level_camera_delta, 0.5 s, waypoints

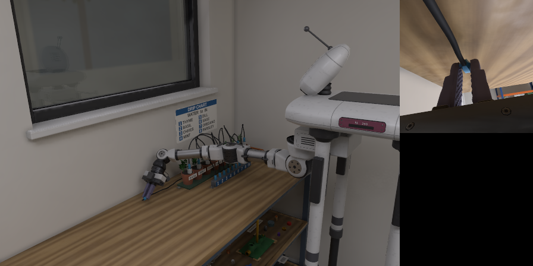R -289 764 1500, -37 71 -60, 86 1 -51, 13. Base. Camera 1660, -1 28 96, 100 3 0

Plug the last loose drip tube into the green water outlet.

R485334403499490500487 B500500500
